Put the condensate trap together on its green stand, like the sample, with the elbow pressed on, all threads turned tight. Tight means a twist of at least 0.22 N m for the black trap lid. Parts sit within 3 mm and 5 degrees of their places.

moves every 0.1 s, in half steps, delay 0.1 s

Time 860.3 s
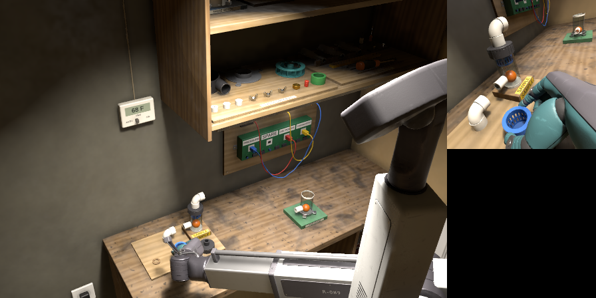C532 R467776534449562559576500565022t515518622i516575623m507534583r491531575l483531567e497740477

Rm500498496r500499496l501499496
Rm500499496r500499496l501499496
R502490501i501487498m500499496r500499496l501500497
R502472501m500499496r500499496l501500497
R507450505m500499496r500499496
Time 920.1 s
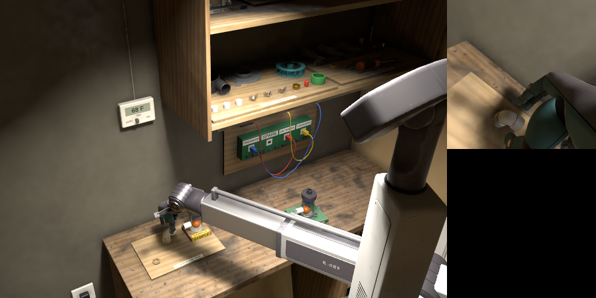C532 R453765550501600499448501585046t515517622i523578623m506578623r491531579l482533570e493712515

R499508512
hold
hold
hold
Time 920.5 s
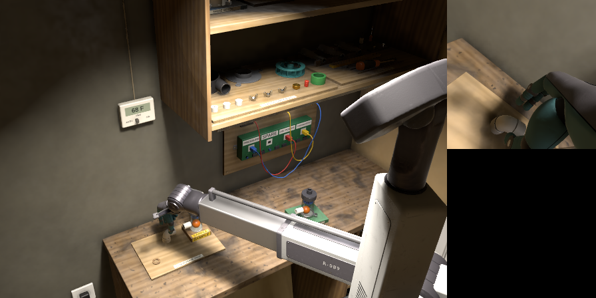C532 R452768553500600500448500585046t515517622i523578623m506578623r491531579l482533570e491715518

hold
R502512504500502500500t500502500i500496500m500497500
R502526504500504500500i500497500m500499500r500500499
R503534502500506500500t501510499i500494499m500495499r500500497l501499499
R503530502499506502500t500502500i500499500m500498500r500500499l500500501
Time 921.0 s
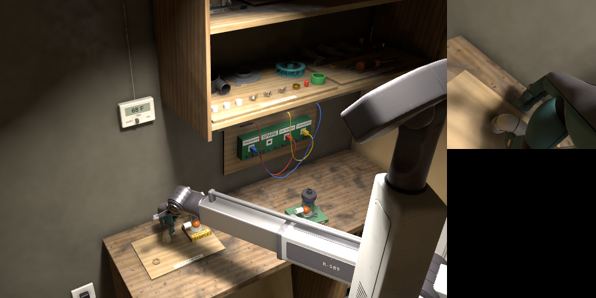C532 R452770553500600500449500586043t515518622i523575623m506576623r491531579l482533570e491717518

R503520502t500503500i500497500m500498500l500500501
R503506502t500509498i500494499m500494499r500499497l501500498
Rt499499501i500501500m500500501r500500501l501500501
Rt500498501i500498500m500500501r500500501
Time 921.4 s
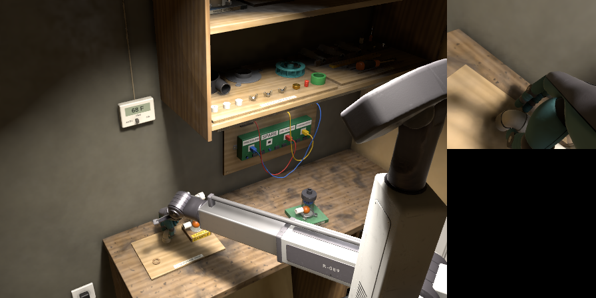C532 R453775553500600500451500587033t515524621i523571623m506573622r491531578l482532570e491721518

Rt500498502i500498501m500499501
Rt500504500i500496500m500495500
Ri500494500m500494500r500500499
Rt500506500m500494500
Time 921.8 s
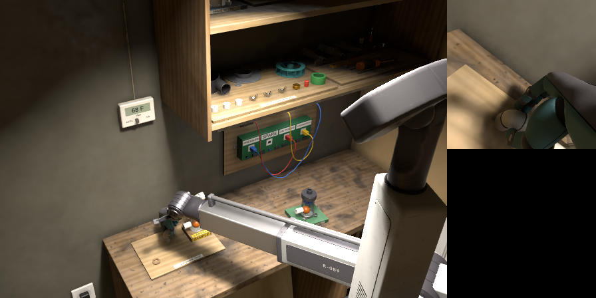C532 R453775553500600500451500587030t515524622i523568623m506571623r491531579l482532571e491721518

Rt500501500i500498500m500499500
Rt501509498i500495499m500496498r500500498l500500499
Rt501517494i499491498m500492497r500499496l501499497
Rt502522491i498488497m499488495l502499496
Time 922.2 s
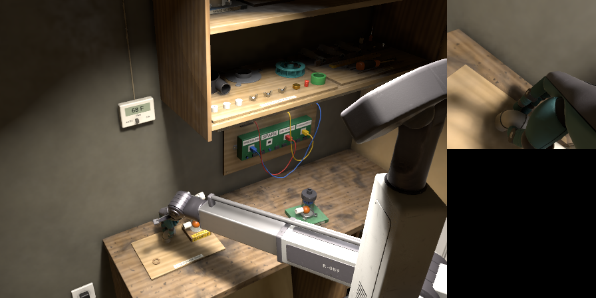C532 R453775553500600500451500587023t515528622i524565623m506568623r491531578l482532570e491721518

Rr500499496l502499496
Rt502521492i498488497m499488496r500499496l502500496
Rt501514496i499491498m500491497r500499496l501499496
Rr500499496l501499496
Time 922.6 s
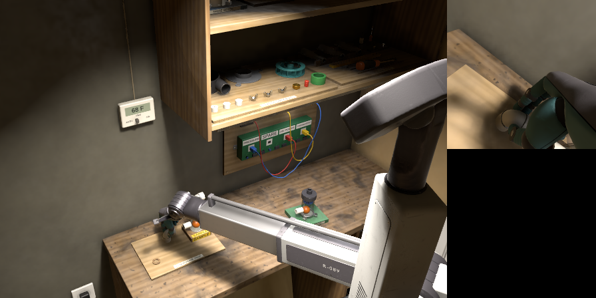C532 R453775553500600500451500587020t515530621i523564623m505566623r492530574l483531565e491721518

Rr500499496l501499496
Rt501516495m500492497r500499496
R502490501i499492498r500499496l500500498
R502472501r500499496l500501498
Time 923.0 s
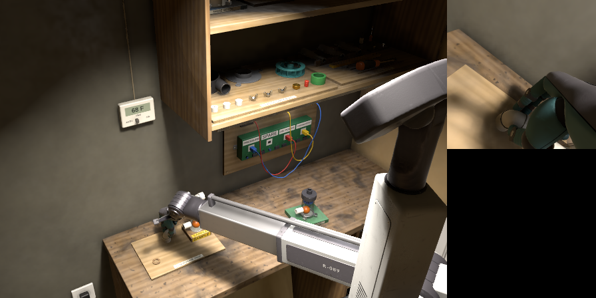C532 R453775553500600500451500587021t515529622i523564623m506566623r492529570l484530560e491721518

R507450493
R515432479r500500496l500501499
R527430453
R540440431
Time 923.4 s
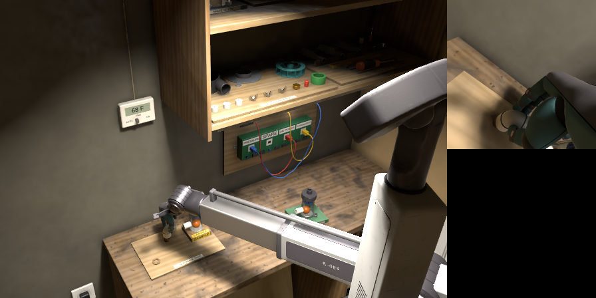C532 R454766551500600500451500587021t515529622i524564623m506566623r492528567l483530558e493713516

R553450420t501518494i499491498m500491497r500500497l501500500
R560454420t502520493i499490498m500490497
R571454439t502522491i498488497m500489496
R585454476r500501498
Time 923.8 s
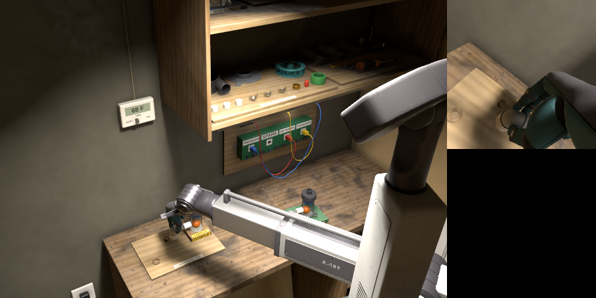C532 R464754535499600500451500587021t515529622i524564623m506566623r492528565l483531557e503703501

R591458519t501520492i498489497
R588466556t501518493i499490497m499490496
R583474574t501519493
R578478580t502521493m499489496
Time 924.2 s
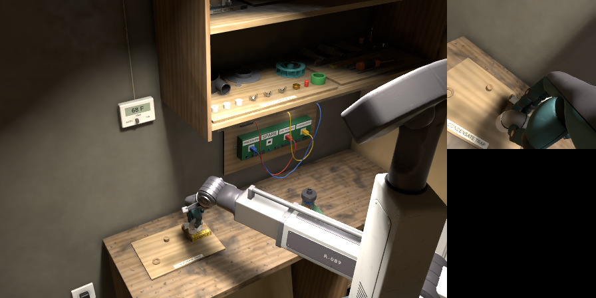C532 R481746536499600500451500587020t515529621i524563623m506566623r493529564l483531557e520696501

R581482580t502522492i498489497
R585484578
R587486574
R588488570
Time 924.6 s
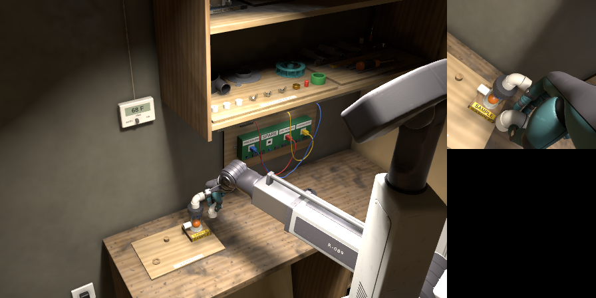C532 R498742553499600499451500587020t515529622i524563623m505566623r493529564l483531557e534693514

R592490568
R594494565
R596496561
R599498558
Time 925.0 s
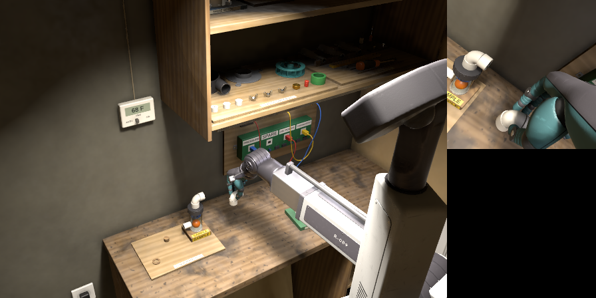C532 R517739567499600499451500587020t515529621i524563623m505566623r493529564l483531557e550691525

R602498553
R604500550500500500500
R604500547
R606500544
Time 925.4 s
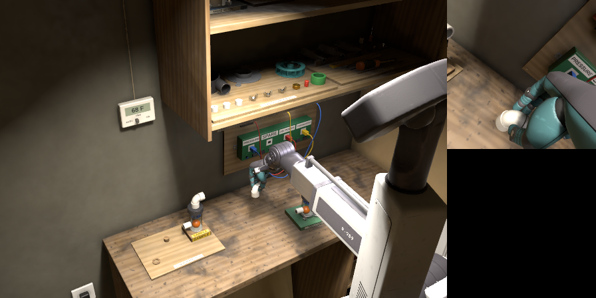C532 R537739578499600500451500587020t515529621i524563623m505566623r493529564l483531557e567691534

R607500539
R609500536
R609500531
R610500527
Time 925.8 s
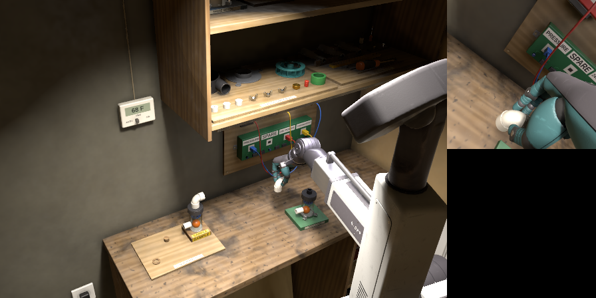C532 R559739586499600500451500587020t515529621i524563623m505566623r493529564l483531557e586691540

R608500523
R606500519500500500500
R589500515
R565500511
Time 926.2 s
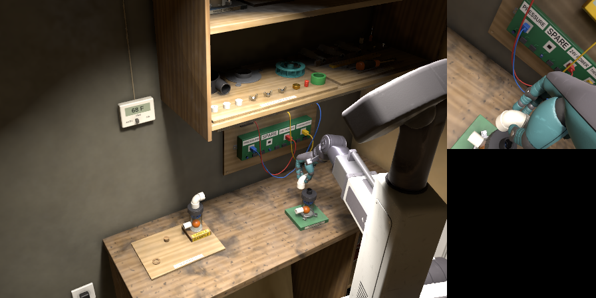C532 R582739591498600500451499587020t515529621i524563623m505566623r493529564l483531557e604691544

R539500507
R516500501t501515495i498492498m501492497r499500498
R504500501
hold
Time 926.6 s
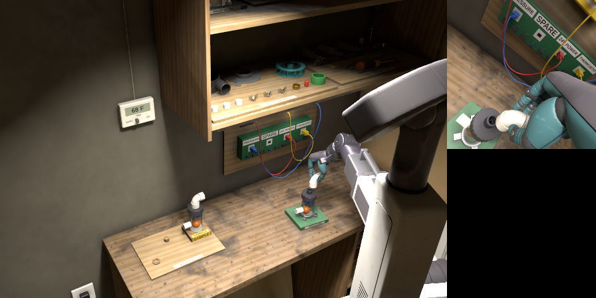C532 R591739592498600500451499587020t515529622i524563623m506566623r493529564l483531557e612691545

hold
R491504496498502503500
R484508491495502507500
R486514493
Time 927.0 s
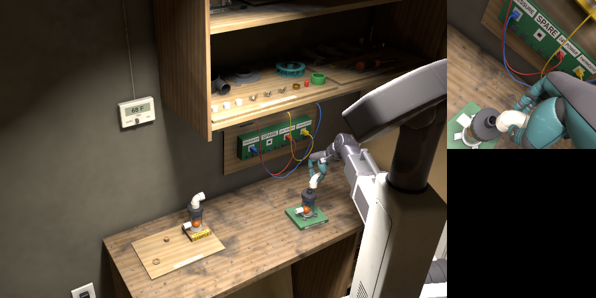C532 R591739592498600499452500587021t515529622i523564623m507566623r492529564l483531557e611691545

R491518496498500503500
R496522499
R500522500
R500526500t503516495i499490498m499489496l500500501
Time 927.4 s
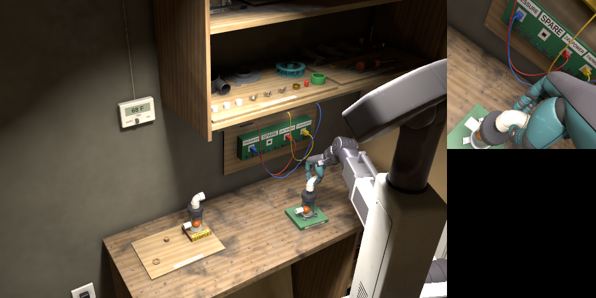C532 R588742591495600498452500588020t514530621i523564623m507567623r492529564l483531557e610694544

R499522502t503518494i498488497m499487495
R501512503t503517495i499490498m499489496
Rt503520493
Rt503523491i498490497m500490496
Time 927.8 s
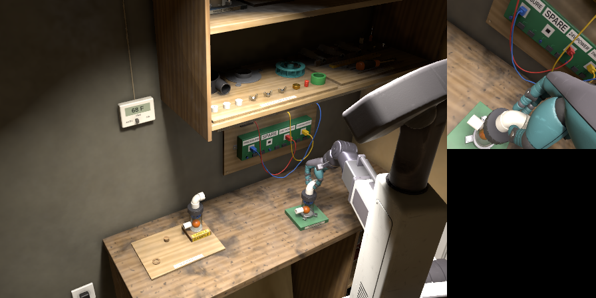C532 R588746590495600497452500588020t515528622i523563623m506565622r492529564l483531557e610697544

Ri498490497
R502506504500502500500
Rt503523492
R502506504500504500500t502517494i499492498m499493497r500500499l501500500
